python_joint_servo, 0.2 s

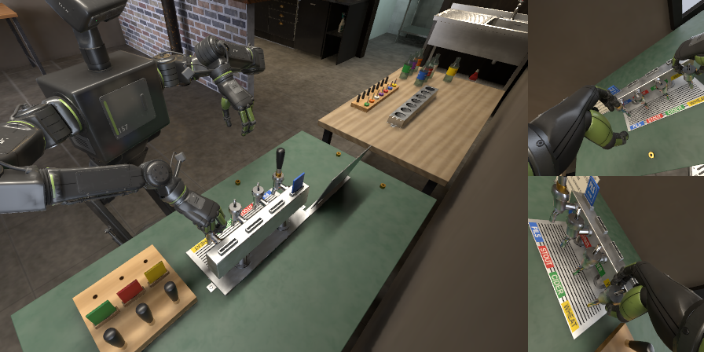R joints 111 43 -122 119 -123 48 -109, 476 -125 967, -1 0 -100, 94 34 0, 35, tips 15 22 124, 24 72 125, 6 72 125, -10 40 64, -21 39 58. L joints 94 43 -63 127 73 -101 70, 414 124 1139, 0 -1 -100, -99 13 0, 51, tips 15 -14 124, 24 -80 126, 6 -79 125, -10 -40 66, -21 -39 60. Torso joints 440. Base. Camera 817 -447 1590, -34 64 -69, 87 49 3
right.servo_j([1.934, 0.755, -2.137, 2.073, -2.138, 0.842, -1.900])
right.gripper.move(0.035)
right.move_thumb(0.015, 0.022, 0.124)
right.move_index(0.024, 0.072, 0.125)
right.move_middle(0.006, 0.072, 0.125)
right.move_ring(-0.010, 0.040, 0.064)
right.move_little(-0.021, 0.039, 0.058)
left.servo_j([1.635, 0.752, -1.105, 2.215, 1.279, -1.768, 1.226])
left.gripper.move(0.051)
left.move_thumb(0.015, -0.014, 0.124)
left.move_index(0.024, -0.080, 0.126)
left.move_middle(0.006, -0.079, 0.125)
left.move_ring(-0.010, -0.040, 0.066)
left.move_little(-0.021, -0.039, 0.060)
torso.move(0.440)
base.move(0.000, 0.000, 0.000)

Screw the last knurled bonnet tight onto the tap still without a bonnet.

right.servo_j([1.853, 0.658, -2.027, 2.084, -2.194, 1.214, -1.444])
right.gripper.move(0.020)
right.move_thumb(0.016, 0.034, 0.121)
right.move_index(0.023, 0.065, 0.124)
right.move_middle(0.006, 0.066, 0.123)
right.move_ring(-0.010, 0.040, 0.061)
right.move_little(-0.020, 0.039, 0.055)
left.servo_j([1.634, 0.752, -1.106, 2.215, 1.278, -1.767, 1.225])
left.gripper.move(0.050)
left.move_middle(0.006, -0.080, 0.125)
